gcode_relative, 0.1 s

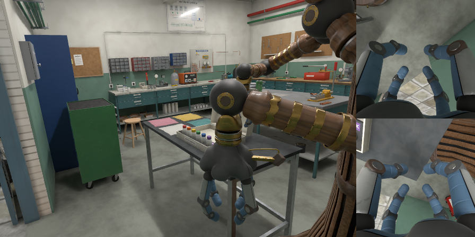R 429 -71 247, 0 0 -100, -70 71 0, 52, tips 0 -36 178, 36 0 179, 0 36 179, -36 0 179. L 231 622 228, 0 0 -100, -90 44 0, 56, tips 0 37 179, 38 0 179, 0 -38 179, -38 0 179. Base. Camera 53 1057 590, 57 -78 -26, -82 -58 -5

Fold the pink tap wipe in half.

T1 G91 G1 X0.0 Y0.0 Z0.0 A0.0 B0.0 C0.0 S51.8
T2 G91 G1 X-0.3 Y-4.2 Z-2.1 A-0.3 B0.0 C-0.6 S55.9
